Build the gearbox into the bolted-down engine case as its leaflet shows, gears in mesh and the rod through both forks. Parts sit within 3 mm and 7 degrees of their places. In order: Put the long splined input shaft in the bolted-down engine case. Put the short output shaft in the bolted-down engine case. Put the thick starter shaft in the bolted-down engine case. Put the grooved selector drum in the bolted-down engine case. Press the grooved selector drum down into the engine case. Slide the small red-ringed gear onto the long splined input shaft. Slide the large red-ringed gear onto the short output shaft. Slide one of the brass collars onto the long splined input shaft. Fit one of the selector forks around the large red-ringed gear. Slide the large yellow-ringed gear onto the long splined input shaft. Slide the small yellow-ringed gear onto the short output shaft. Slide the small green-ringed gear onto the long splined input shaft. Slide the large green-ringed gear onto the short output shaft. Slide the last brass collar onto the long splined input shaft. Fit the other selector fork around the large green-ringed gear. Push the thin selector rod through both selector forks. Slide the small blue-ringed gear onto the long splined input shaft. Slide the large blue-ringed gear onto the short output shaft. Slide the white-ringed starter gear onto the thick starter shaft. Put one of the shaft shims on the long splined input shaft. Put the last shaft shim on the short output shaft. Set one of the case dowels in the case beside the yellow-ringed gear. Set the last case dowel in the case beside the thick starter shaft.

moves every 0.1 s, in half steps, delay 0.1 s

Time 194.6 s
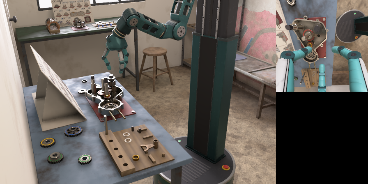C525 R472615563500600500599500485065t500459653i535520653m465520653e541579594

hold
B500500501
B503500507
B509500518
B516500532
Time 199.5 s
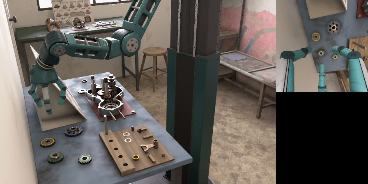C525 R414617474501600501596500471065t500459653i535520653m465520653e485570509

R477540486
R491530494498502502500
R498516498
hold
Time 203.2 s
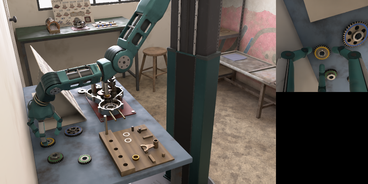C525 R405653480501600500594499467065t500459653i535520653m465520653e477585508

hold
R502504500
hold
hold
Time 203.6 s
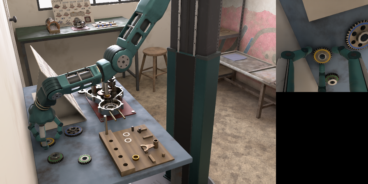C525 R405657480500600500594500467065t500459653i535520653m465520653e477585507

R500484500
R501470496
R509466482
R516472466
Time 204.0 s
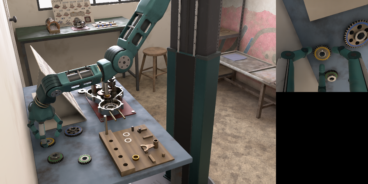C525 R405653479500600500594500467065t500459653i535520653m465520653e478586508

R517472462
R514466467
R508456480500502500500
R503450493500504500500
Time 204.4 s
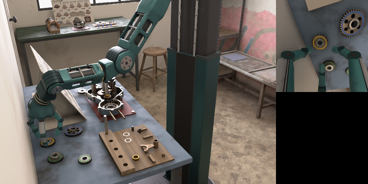C525 R409647472499600500594501467065t500459653i535520653m465520653e479585505

R498466502500508498500
R497490507500510498500
R493512518
R489524527
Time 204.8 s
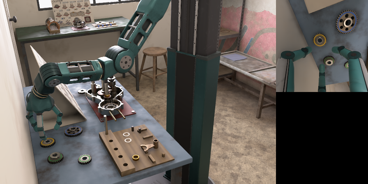C525 R408641473500600500592500462065t500459653i535520653m465520653e479585504

R486522531
R487514529
R492508520
R496508509
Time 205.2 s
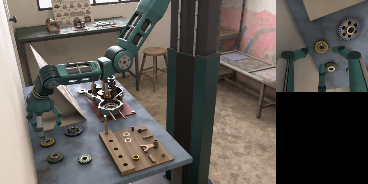C525 R406645478500600500592500461065t500459653i535520653m465520653e478585507

hold
hold
hold
R498514502
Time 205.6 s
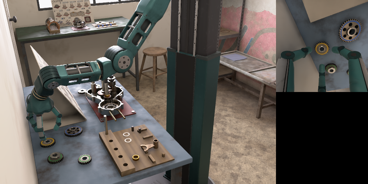C525 R405646479500600500592500462065t500459653i535520653m465520653e477585507

R498530502
R498542502
R500544500
R500536500
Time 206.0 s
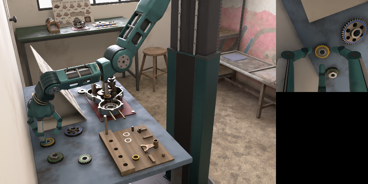C525 R405652479500600500592500462065t500459653i535520653m465520653e477585507

R500526500
R500512500
hold
hold
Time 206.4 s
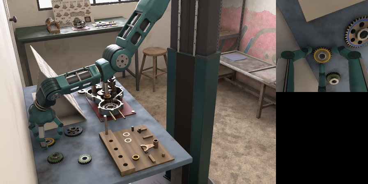C525 R405657479500600500592500462065t500459653i535520653m465520653e476584507

Rt500505500i495497500m505497500
hold
Rt500505500i495497500
Rt500505500i499499500m501500500
Rt500505500
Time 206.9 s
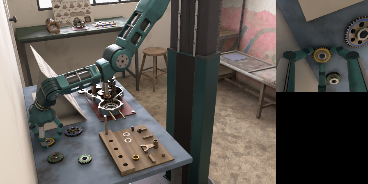C525 R405657479500600500592500462057t500464653i532518653m468518653e476584507

Rt500508497i487493495m512493496
Rt500516494i476486490m524486491
Rt500523490i468481483m532482484
Rt500518493i473484487m526485487
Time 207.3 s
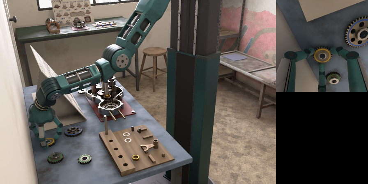C525 R405656479500600500592500462048t500470651i529516651m471517652e476584507

R502502502i474485487m525485487
R502494500t500515493i473484486m526485486
R502482500
R504472487
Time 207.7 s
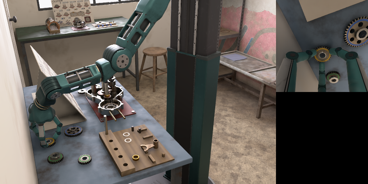C525 R405656479500600500592500462043t500474650i527516651m473516651e476584507

R515474471
R519482460
R518492464
R510498478
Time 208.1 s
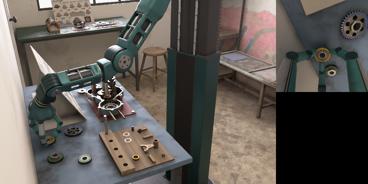C525 R407651475500600500592500462043t500474650i527516651m473516651e478584505

R504500491
hold
hold
R500496500
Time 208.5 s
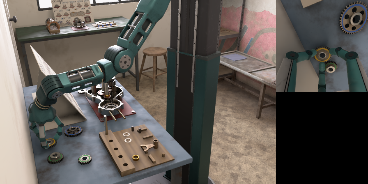C525 R409651471500600500592500462043t500474650i527516652m473516651e478584503

R500488500e498488498
R500474500e500474498
R500464500e500462498
R500466500e500466498
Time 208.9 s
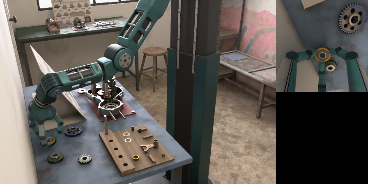C525 R409649471500600500592500462043t500474650i527516652m473516651e478581503

R500478500e500478498
hold
hold
R500490500
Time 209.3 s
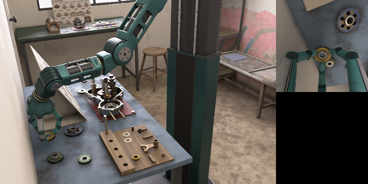C525 R409644471500600500592500462043t500474650i527516652m473516651e478576503

R502476502
R502462502
R503452504
R505448505
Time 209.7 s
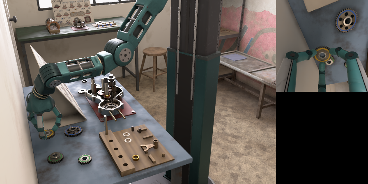C525 R409641471500600500592500462043t500474650i527516652m473516651e479577504

R507448507
R510448508
R510446512
R515448515502498500500
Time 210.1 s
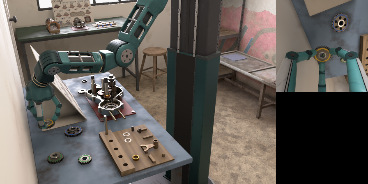C525 R410629473500600500592500462043t500474650i527516652m473516651e480579505

R518450519
R526452528500496500500
R536454538500496498500
R551460553500494498500
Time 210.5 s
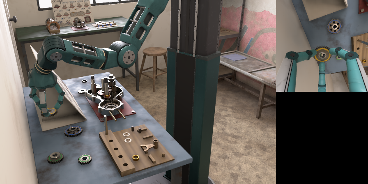C525 R414619477499600500593501463043t500474650i527516652m473516651e482581507

R561468566500492500500
R572482578502492500500
R575492582502492498500
R571498586
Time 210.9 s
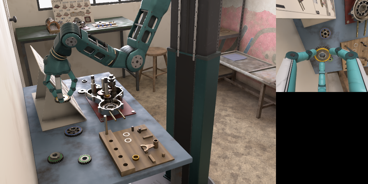C525 R426612490499600500595501468043t500474650i527516652m473516651e491588515

R566502589
R561502594502502500500
R555500597502506500500
R550500600500510500500
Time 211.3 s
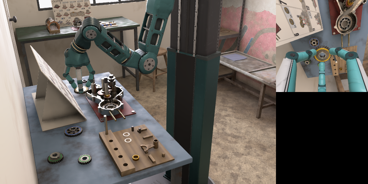C525 R440612508500600500595500470043t500474650i527516652m473516651e504595526

R546500601500512498500
R540500602502516498500
R534500603502518500500
R532500602502518500500
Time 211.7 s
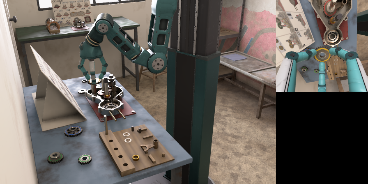C525 R449612529500600500592500461043t500474650i527516652m473516651e514597534

R528502596502516500500
R526506581502514500500
R520510563502512500500
R512514541502508500500
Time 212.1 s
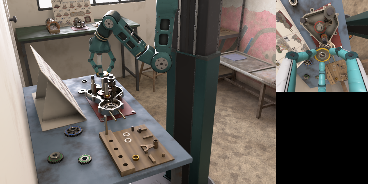C525 R455613549500600500587500451043t500474650i527516652m473516651e521598536

R506516521
R501512506500502500500
hold
R500500500
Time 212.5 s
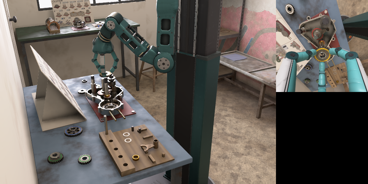C525 R457615554500600500585500448043t500474650i527516652m473516651e524598536

hold
hold
R500504500
R498510502
R498516502
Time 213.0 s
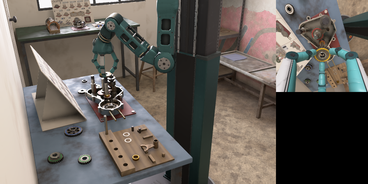C525 R457616554500600500585500447043t500474650i527516652m473516651e524598536

R500522500
R500536500
R500552500
R500564500
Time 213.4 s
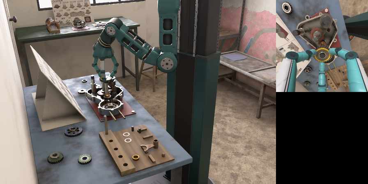C525 R457622555500600500585500447043t500474650i527516652m473516651e527598535

R502570500
R502560500
R500546500
R500532500
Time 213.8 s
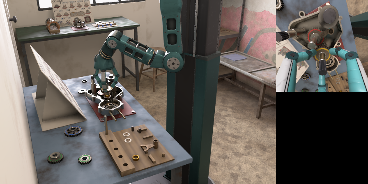C525 R457635554500600500585500447043t500474650i527516652m473516651e534597534

R502524500
hold
hold
R500500500
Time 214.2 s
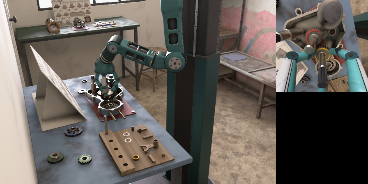C525 R457640554500600500585500447043t500474650i527516652m473516651e535597534

hold
R500502500t500515494
Rt500508496i480489491m519489491
Rt500496501i495497498m504497498
Rt500487503i506504501m494504501
Rt500485503i508505501m492505501
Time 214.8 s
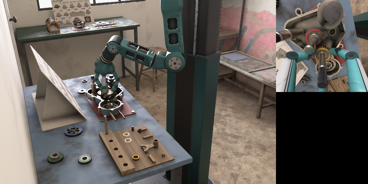C525 R457640554500600500585500447043t500473650i527516651m473516651e535597534

Rt500487502i510506501m490506501
Rt500496500
Ri502501500m498501500
R500496500t500502500i499499500m501499500
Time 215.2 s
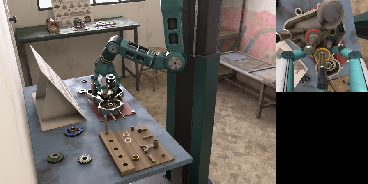C525 R457640554500600500585500447067t500458653i536521652m464521652e535597534

R500484500
R500466500
R498442500
R498424500
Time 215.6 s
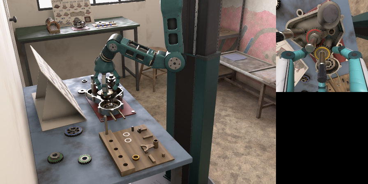C525 R457637554500600500585500447064t500460653i535520652m465520652e535597534

R500424500
R500438500
R500462500
R500484500
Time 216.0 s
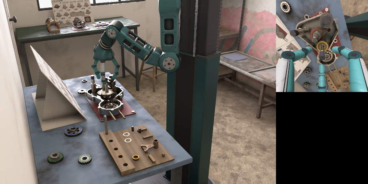C525 R457622554499600500585501447064t500460653i535520652m465520652e529598535

R500506500
R500518500
R502516500
hold
